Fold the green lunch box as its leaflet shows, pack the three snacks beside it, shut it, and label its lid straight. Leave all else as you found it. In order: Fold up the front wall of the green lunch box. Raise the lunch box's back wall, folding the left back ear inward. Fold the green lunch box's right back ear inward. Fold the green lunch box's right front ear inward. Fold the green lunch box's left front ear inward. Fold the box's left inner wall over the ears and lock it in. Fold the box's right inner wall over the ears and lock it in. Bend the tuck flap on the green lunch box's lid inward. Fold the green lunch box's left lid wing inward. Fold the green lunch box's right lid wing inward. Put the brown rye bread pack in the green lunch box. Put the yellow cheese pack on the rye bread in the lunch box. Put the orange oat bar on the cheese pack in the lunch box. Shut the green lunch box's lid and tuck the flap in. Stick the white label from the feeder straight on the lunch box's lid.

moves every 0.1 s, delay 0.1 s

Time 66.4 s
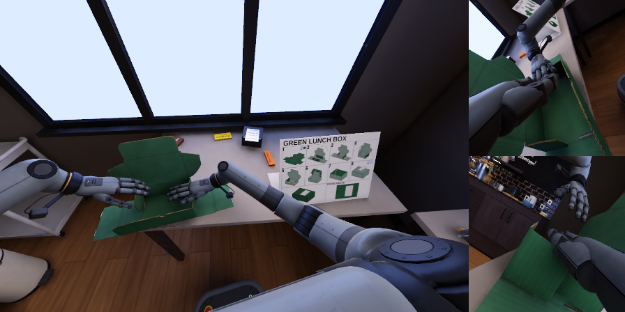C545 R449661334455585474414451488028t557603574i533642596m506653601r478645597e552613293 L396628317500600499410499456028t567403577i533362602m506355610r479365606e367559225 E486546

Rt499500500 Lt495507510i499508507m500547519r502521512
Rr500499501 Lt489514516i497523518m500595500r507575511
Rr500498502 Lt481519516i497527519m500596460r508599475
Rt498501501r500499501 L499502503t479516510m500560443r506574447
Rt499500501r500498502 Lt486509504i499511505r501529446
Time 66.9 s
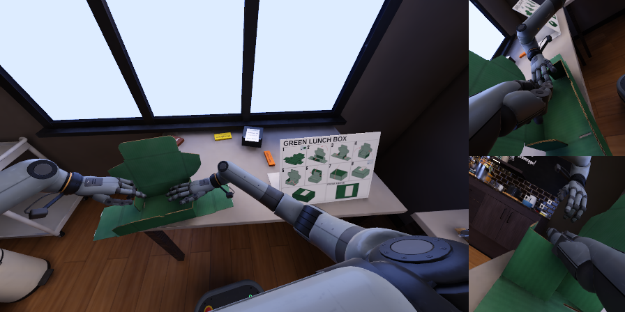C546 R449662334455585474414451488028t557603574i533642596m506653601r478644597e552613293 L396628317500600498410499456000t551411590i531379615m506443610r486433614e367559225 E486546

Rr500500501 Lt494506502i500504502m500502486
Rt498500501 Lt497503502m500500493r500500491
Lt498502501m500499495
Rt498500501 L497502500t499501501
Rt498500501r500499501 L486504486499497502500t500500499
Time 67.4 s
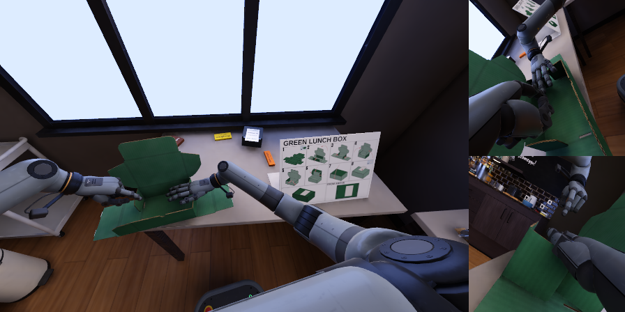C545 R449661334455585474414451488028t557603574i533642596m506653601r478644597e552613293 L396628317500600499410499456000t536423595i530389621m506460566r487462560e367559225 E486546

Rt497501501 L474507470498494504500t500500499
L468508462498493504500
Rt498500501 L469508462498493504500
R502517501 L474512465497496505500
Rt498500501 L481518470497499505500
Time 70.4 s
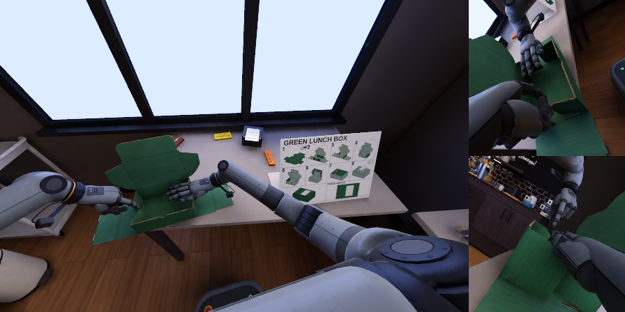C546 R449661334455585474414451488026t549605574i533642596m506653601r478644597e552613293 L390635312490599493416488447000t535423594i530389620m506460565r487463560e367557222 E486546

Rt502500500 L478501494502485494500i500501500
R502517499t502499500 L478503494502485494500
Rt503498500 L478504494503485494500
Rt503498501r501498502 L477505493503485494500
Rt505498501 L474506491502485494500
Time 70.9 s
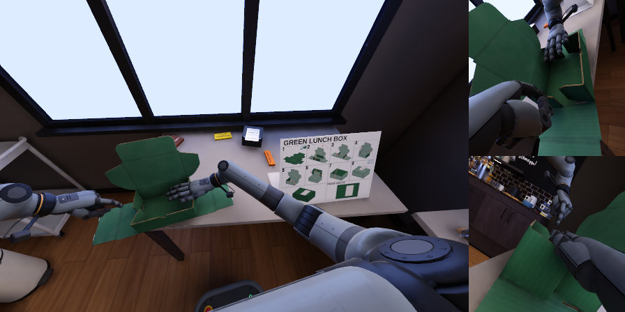C546 R449661334455585475414451488026t551606573i533642596m506653601r478645597e552613293 L379635308503600497434499424000t535423594i530390621m506460565r487463560e368550215 E486546

Rt505498501 L469510490502485493500
L464514489502486493500
L460520489501490495500e499516498
L458524489501495497500e499524501
Rt503499500 L459526490500498498500
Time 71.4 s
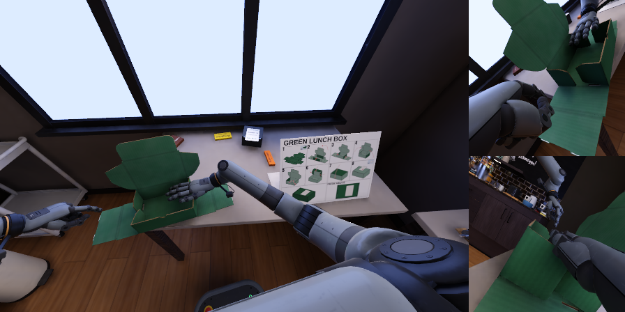C546 R449661334455585474414451488026t552605574i533642596m506653601r478644597e552613293 L361641302514599503457509410000t535423594i530390621m506460565r487463560e368551211 E486546

L463526491500500498500
Rt502499500 L478517495
Rr501498502
L499501502
Rt502499501r501498503
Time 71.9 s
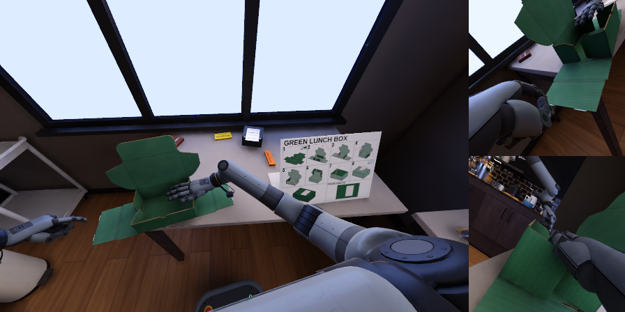C546 R449661334455585474414451488026t551605574i533642596m506653601r478644597e552613293 L347650298518598505458512410000t535423594i530390621m506460565r487463560e369564213 E486546

Rt502499501r500499502
L499503501500499499500
L500516496501498494500
L501530491503497489500
L502536491504497486500
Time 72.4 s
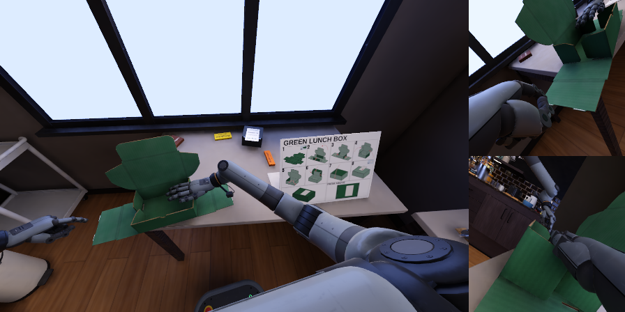C546 R449661334455585474414451488026t550605574i533642596m506653601r478644598e552613293 L346653297521598506460514409000t535423594i530390621m506460565r487463560e369566214 E486546

Rr500499501 L503534494503498486500
L507529500503499488500
L510522504503499490500
L514510506502500492500e504510510
L515497507501500495500e499498497
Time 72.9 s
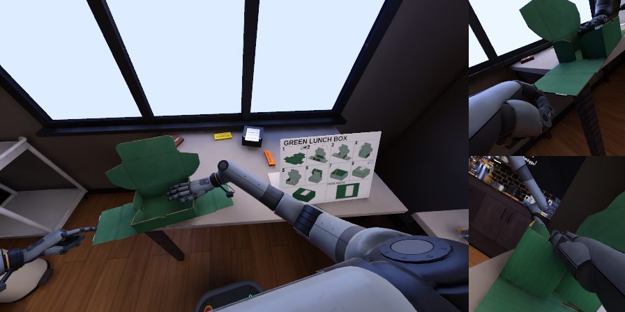C546 R449661334455585474414451488026t550605574i533642596m506653601r478644597e552613293 L350668295543589514468529410000t535423594i530390621m506460565r487463560e375585222 E486546

L512486506e497493484
L512480506501502499500e498491481
L517477508502507501500i500497499
Rr500499501 L520477511504512504500
L519476514505514507500
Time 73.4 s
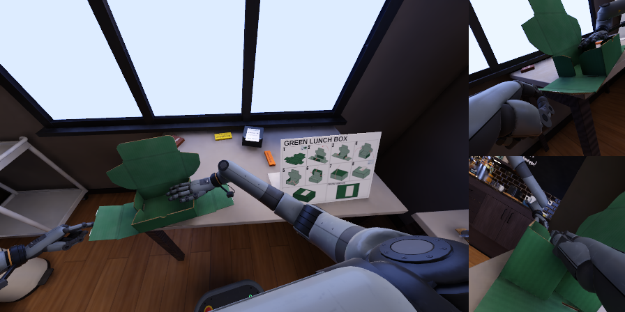C545 R450661334455585474414451488026t551605574i533642596m506653601r478644597e552613293 L358660297548587515467534412000t535423594i529391621m506460565r487463560e374582216 E486546

L518475515505515508500
L520477516504516508500
L522477518505516507500
Rt502500500 L524479519506516504500
L527481520506516502500
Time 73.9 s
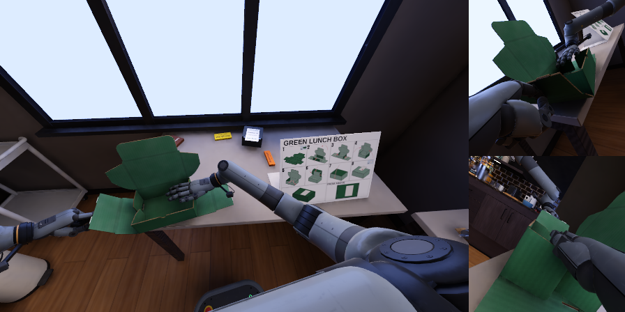C546 R449661334455585474414451488026t551605574i533642596m506653601r478644597e552613293 L369646304539591512439535429000t535423594i530390621m506460565r487463560e371575215 E486546

L528485520506515502500e499500512
Rt502499500 L528488520506514502500i500498499e499501514
Rt501499500 L527492518504512501500e500503513
L524496515503509501500
Rt504498500 L513499509502505500500
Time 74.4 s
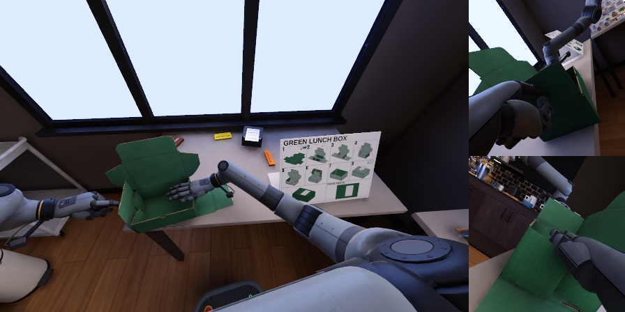C546 R449661334455585474414451488026t551605574i533642596m506653601r478644597e552613293 L384638313538592512421539452000t535423594i529390621m506460565r487463560e371575222 E486546

Rt504499501r501499502 L505501504
Rt503499501
Li500496499
Rt501499501 Li501495498
Rt501499500r501499502 Li500498500
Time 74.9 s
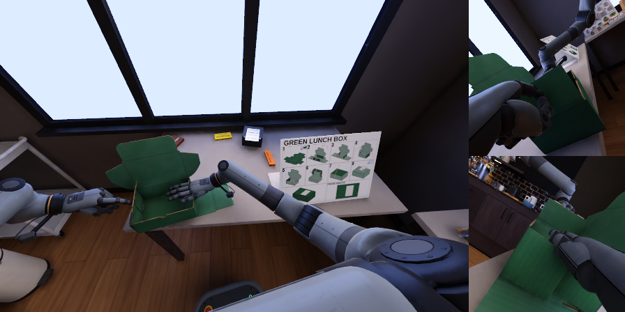C546 R449661334455585475414450487026t552605574i533642596m506653601r478645596e552613293 L388637315539591512419540457000t535423594i529392621m506460565r487463560e371576223 E486546

L499502502t500506508i500499500m500501504
Rr501499501 Lt497528524i500500501m500499523r501503514
Rt502499501r501497504 Lt491557531i500501502m500473552r500490545
Lt486579520i500501501m500441554r497453560
Rr501498503 Lt485562506m500442535r495435547
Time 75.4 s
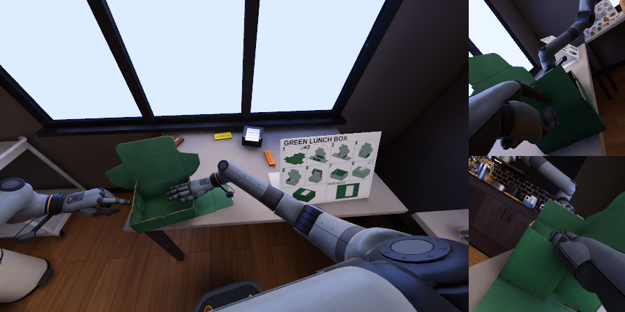C546 R449661334454585475414450487026t550605574i533642596m506653601r478645597e552613293 L388637315539591512419540457004t533447617i529394623m506459590r488466576e371576223 E486546

Rr501499501 Lt489540496m500461510r495440518
Li500497499m500480500
Rt502499500r500500499 Lr499486497
Li500496498
Rt503499500r501499500 Li500496499
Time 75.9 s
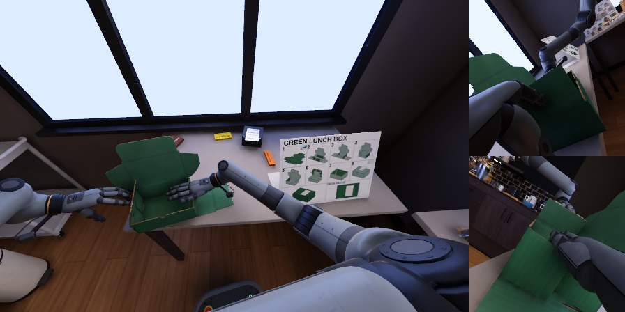C546 R449661334455585474414451488026t550605574i533642596m506653601r478644598e552613293 L388637315539591512419540457096t518512622i529396624m506395625r482395622e371576223 E486546

hold
Rr501498502
Rr501498502 Li500496499
Rt502499500 L502502503t499498501i500499500m500502500r500503500
L508501504502500500500i500501500
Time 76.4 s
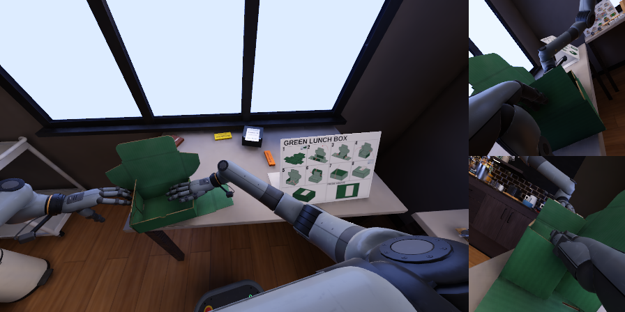C546 R449661334455585474414451488026t550605574i533642596m506653601r478643597e552613293 L387637315539591512419540457096t517513622i529394623m506394625r482393621e371576223 E486546

L514501504504501500500t500495502i500502501m500503500r500504500
Rr501500501 L516501504504501500500t500499501i500502501m500500499r500503500
Rt502500501 L516501505504501501500t500491502i499507501m500503500r500505500
L514501507502502502500t500483503i499512502m500505500
Rr501498503 L513502508500502503500t500481504i499512501m500506501r501506500
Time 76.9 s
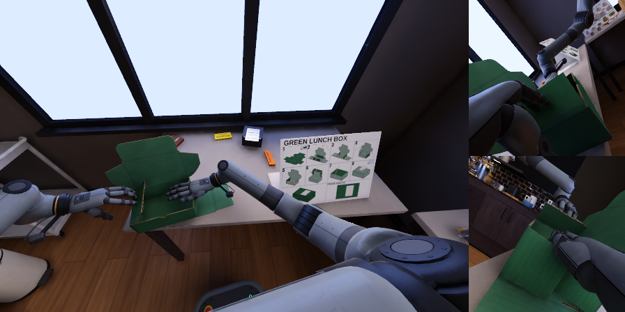C546 R449661334455585474414451488026t550606573i533642596m506653601r478644597e552613293 L394637316539590517419543460092t517508623i528400626m506397624r483398621e371577221 E486546

Rt502499500r501499503 L512504508499502503500t501475502i499512499m500508500
Rt501499500r501499502 L510504508498502504500t500486501i500507499m500505500r500505500
Rt502498500 L509505508498502505500t500486499i500508499m500505500
Rt504498501r501500501 L508504508498502506500t500495498i500505499m500503500r500505500
Rt505498501 L508505507497502507500t501492498i500506499m500505500
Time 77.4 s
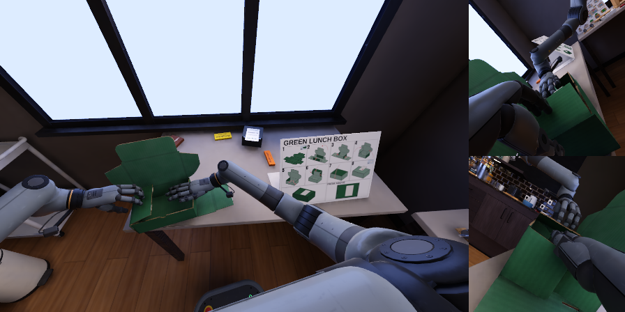C546 R449661334455585475414451488025t549606574i533642596m506653601r478645597e552613293 L400637319534593515415537463052t517481627i527417626m506406625r483406621e371577224 E486546

Rr501500500 L507505507496503507500t500517498i500497499m500505500r501510500e498493511
Rr501498502 L506506507496503507500t499510498i500500499m500512500r501512500e499495510
Rr501498502 L505506507497502508500t499509498i500499499m500509500e499496509
Rr501499501 L504507506497502508500t500505499i500495500m500502500r500499500
Rr501500500 L502507506497502508500t500501500i500497500m500501500r500499500
